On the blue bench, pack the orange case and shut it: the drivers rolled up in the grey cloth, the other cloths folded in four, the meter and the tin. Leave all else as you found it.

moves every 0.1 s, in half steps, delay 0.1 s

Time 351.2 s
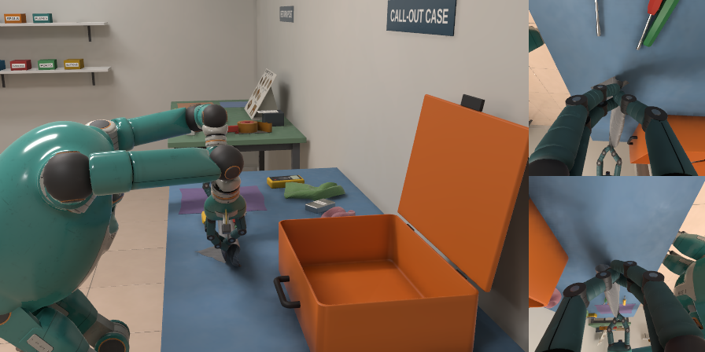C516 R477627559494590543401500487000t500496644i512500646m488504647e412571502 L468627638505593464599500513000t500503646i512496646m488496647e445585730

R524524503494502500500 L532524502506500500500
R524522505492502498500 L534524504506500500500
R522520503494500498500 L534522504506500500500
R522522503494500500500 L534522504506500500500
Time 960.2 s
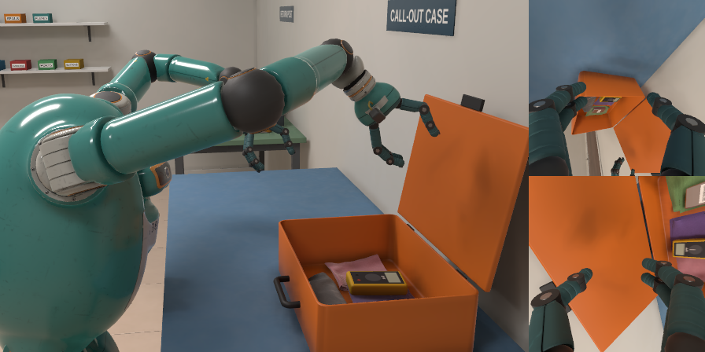C516 R572562530570571505429569514070t500456645i512543647m488543646e494531462 L505593623546584472583470547085t500552645i512450646m488449647e414538678

R512444529487478485500 L473502510502504502500
R512450529489478487500 L473504508502504502500
R523462521490486491500 L478502507502504502500
R535476514496494494500 L484500507
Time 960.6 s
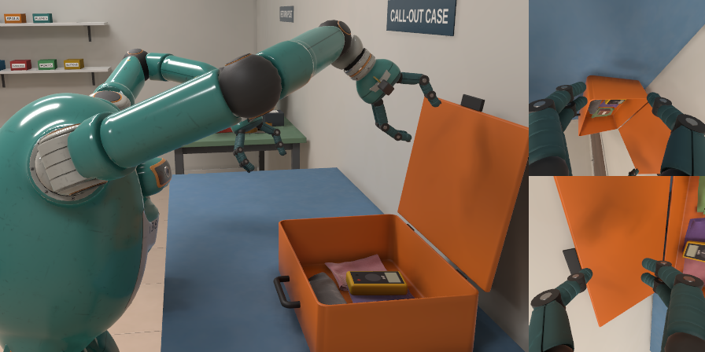C516 R575551536576565510435576496070t500456645i512543647m488543646e493526466 L499594625544585471585470544085t500552645i512450646m488449647e408537678

R539484514498498496500 L486500507500502500500
R541484512498498496500 L484500505502504498500
R539482512498498496500 L484500505
R535484510498498496500 L486500505
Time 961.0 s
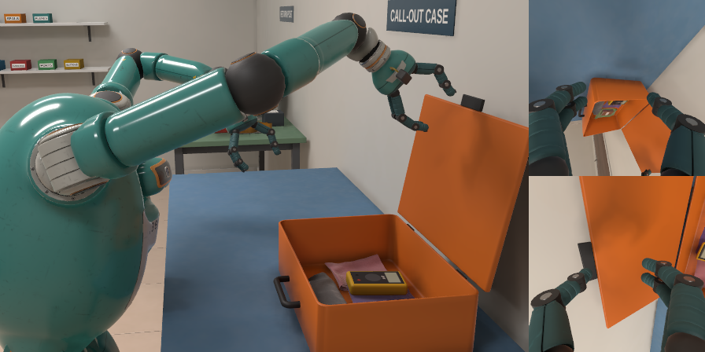C516 R584547539577563510438578493070t500456645i512543647m488543646e494527474 L495594626544585472586469541085t500552645i512450646m488449647e404536678

R522492507 L492500504500502500500
R508498502
hold
hold
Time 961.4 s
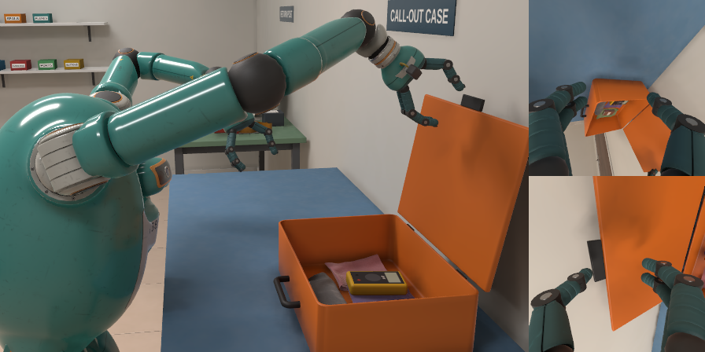C516 R588545540578562510439579492070t500456645i512543647m488543646e495527479 L494594627544585471586469541085t500552645i512450646m488449647e402536678

R510502503
R522502503
R526502506
R524500503
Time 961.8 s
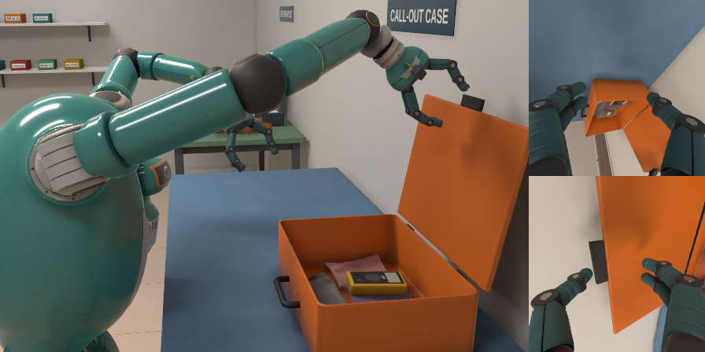C516 R591545541578562510439579492070t500456645i512543647m488543646e496528481 L494594627544585471586469541085t500552645i512450646m488449647e402536678

R524500503
R524500503
R524500503500500498500
R522502503
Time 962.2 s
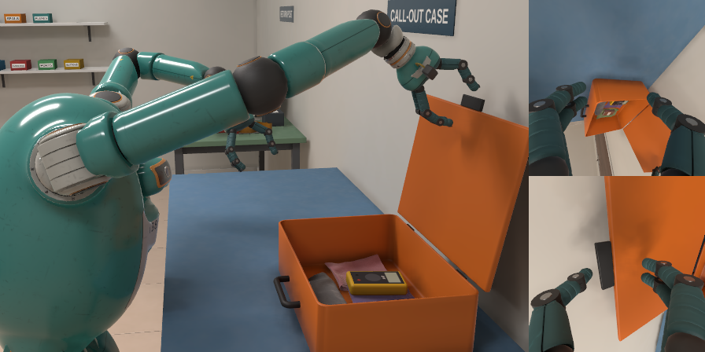C516 R597546542578562510439579492070t500456645i512543647m488543646e496529487 L494594627544585471586469541085t500552645i512450646m488449647e402536678

R514502501
hold
hold
R500498500
hold
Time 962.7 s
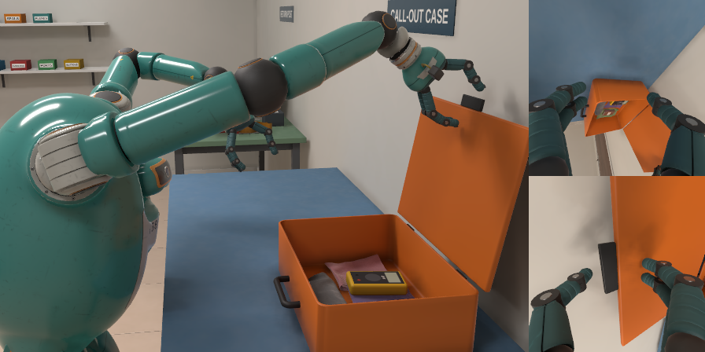C516 R599546542578561510439579492070t500456645i512543647m488543646e496530491 L494594627544585471586469541085t500552645i512450646m488449647e402536678

hold
R500502500t500504500i500496500m500496500
R500504500t500512500i500488500m500488500
R500506498t500512500m500488500
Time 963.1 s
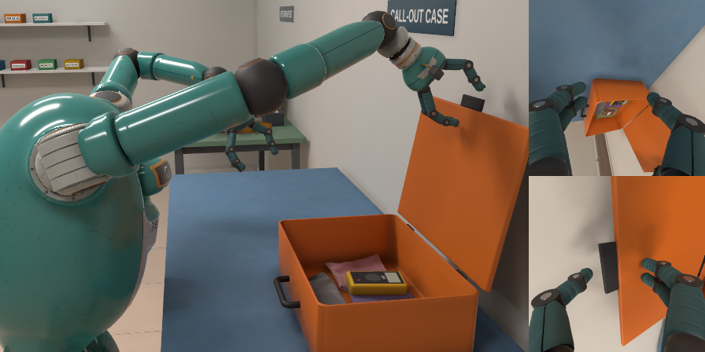C516 R599546542578561510439579492066t500458646i512541647m488541646e496530491 L494594627544585471586469541085t500552645i512450646m488449647e402536678

R500508500t500502500i500499500m500498500
R500508500t500507499i500495499m500494499
R500510500t500502500i500498500m500499500
R502510498t500508499i500493499m500494500
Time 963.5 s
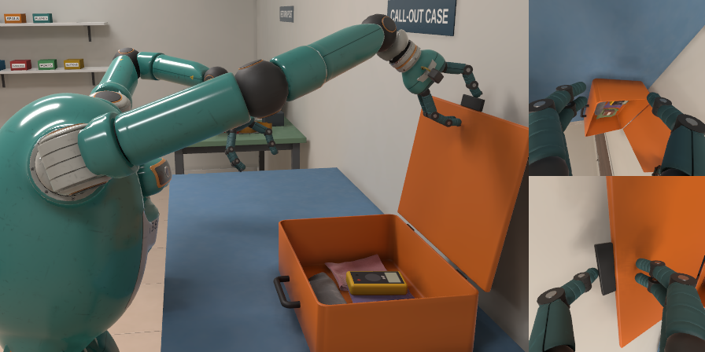C516 R599547542579561510440579492050t500466645i512533647m488532646e497531490 L494594627544585471586469541085t500552645i512450646m488449647e402536678

R502512498
R500500500500500500500t500509498
R500500500500500502500i500497499m500498499
Rt500511498i500496499m500496499
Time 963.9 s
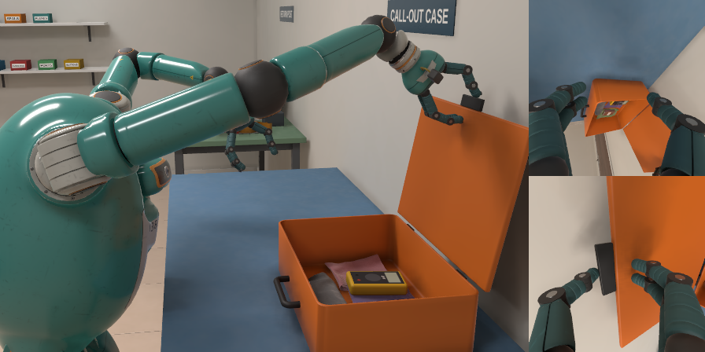C516 R599547542579560511440580492044t500467645i512528646m488528646e497531490 L494594627544585471586469541085t500552645i512450646m488449647e402536678

R500504500t500510498
Rt500511499i500496500m500496500
Rt500512498i500496500m500496500
Rt500498500i500507501m500506501
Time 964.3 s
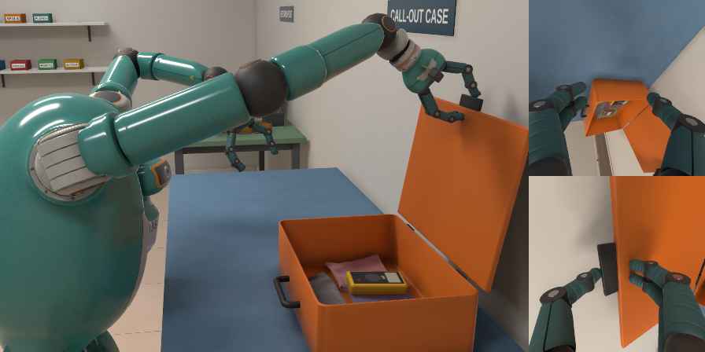C516 R599546542579561511440580492037t500470645i512524645m488524645e497530490 L494594627544585471586469541085t500552645i512450646m488449647e402536678

R504508500t500497500
R506508500500500504500t500496500
R508502500i500503501
R506500500498500502500
